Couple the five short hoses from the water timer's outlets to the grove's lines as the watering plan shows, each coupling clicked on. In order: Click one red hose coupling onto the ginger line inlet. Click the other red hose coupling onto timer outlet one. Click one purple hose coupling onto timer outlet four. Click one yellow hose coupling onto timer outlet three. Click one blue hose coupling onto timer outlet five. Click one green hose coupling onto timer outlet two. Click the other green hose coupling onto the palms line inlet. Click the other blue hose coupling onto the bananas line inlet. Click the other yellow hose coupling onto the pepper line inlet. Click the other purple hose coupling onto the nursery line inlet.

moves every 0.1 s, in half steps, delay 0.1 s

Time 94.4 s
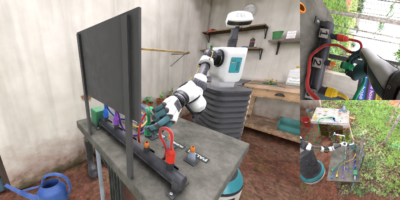C516 R500555354414549488507488401018t515531624i525565626m506563625r490543556l478541551e572537455

Rt503526490i497483495m499488495
R503496503
hold
hold
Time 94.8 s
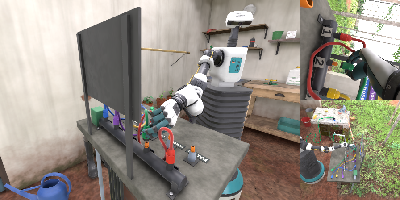C516 R499556353413548487508488401019t514530624i524565626m505563625r490543556l478541551e572537455

R504502505503500501500
R505510507504500500500
R505514507504500500500
R504514505
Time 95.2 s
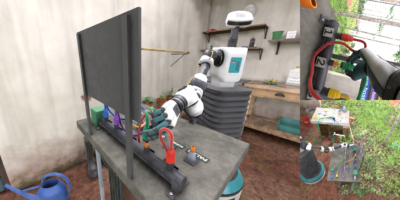C516 R499558354413548488508489401019t514530624i524565626m505563625r490543556l478541551e572537455

R503514503
R503512503
R503506503
Rt504528489i497482494m500487494
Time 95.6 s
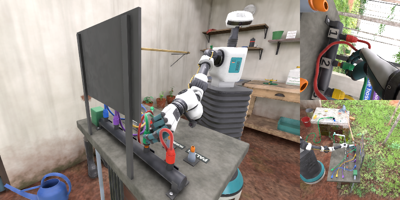C516 R500561354413548489508490401019t514530624i524565626m505563625r490543556l478541551e573537455

Rt505532487i497481493m500485494
Rt506535485i497479492m500484493
Rt506536484i496478492m500483492
hold
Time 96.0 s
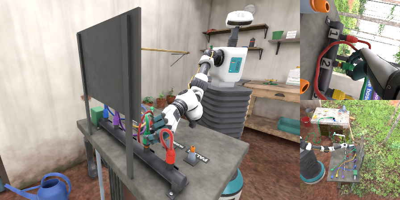C516 R500562353413548488508490401018t513531624i525565626m506563625r490543556l478541551e573537455

R500500506
R501508508
R499516509497500499500
R498522511493500498500
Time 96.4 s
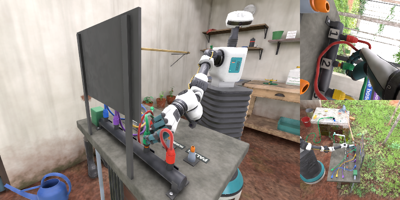C516 R500562353413548488508490401018t512531624i523565626m506563625r490543556l478541551e573537455

R498526511491500499500
R499530513491502499500
R497538514493502498500
R497544514495502498500
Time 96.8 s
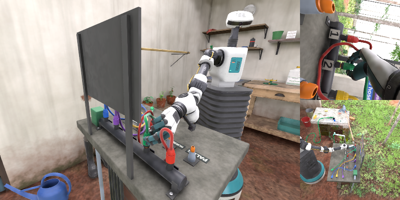C516 R500564354413547484508483402018t511531624i523565626m506564625r490543556l478541551e572538457

R497544514495500498500
R497542516499500496500
hold
hold
